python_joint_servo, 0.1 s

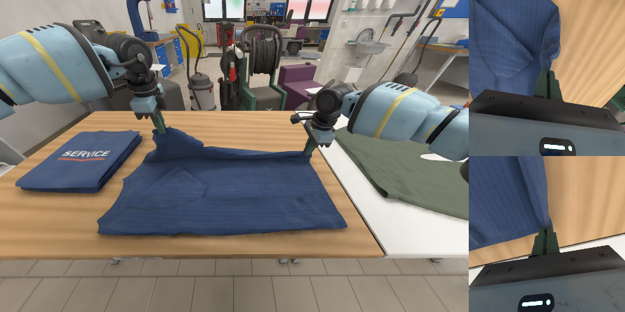R joints 127 34 -101 66 95 -80 -60, 665 -276 56, 10 0 -99, 99 3 10, 3. L joints 139 30 -102 69 -78 88 -51, 648 231 166, 11 0 -99, 99 3 11, 3. Torso joints 348. Base. Head 0 42. Camera 217 0 435, 74 0 -67, 0 -100 0
right.servo_j([2.221, 0.586, -1.761, 1.150, 1.654, -1.395, -1.047])
right.gripper.move(0.003)
left.servo_j([2.429, 0.524, -1.778, 1.196, -1.370, 1.544, -0.886])
left.gripper.move(0.003)
torso.move(0.348)
base.move(0.000, 0.000, 0.000)
head.move(-0.001, 0.733)

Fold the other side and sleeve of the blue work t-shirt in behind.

right.servo_j([2.221, 0.587, -1.762, 1.152, 1.653, -1.394, -1.046])
right.gripper.move(0.000)
left.servo_j([2.430, 0.525, -1.778, 1.197, -1.370, 1.543, -0.885])
left.gripper.move(0.001)
